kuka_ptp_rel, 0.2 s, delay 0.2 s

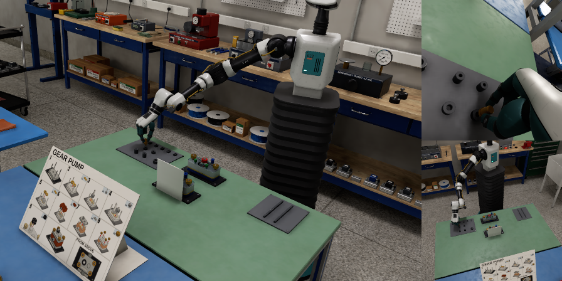R joints -3 58 63 48 -37 23, 355 -710 58, 0 0 -100, 79 -61 0, 2, tips 15 34 124, 16 58 125, 7 44 66, -10 41 58, -21 40 53. Torso joints 451. Base. Camera 1978 -21 905, -88 -20 -43, -26 96 9

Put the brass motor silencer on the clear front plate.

PTP_REL {A1 -8.68, A2 6.26, A3 10.36, A4 -2.64, A5 -0.44, A6 13.81}
GRIP(0.0)
SET_middle({middle_x 0.1, middle_y 1.1, middle_z -1.3})
SET_ring({ring_x -0.9, ring_y 0.7, ring_z -0.5})
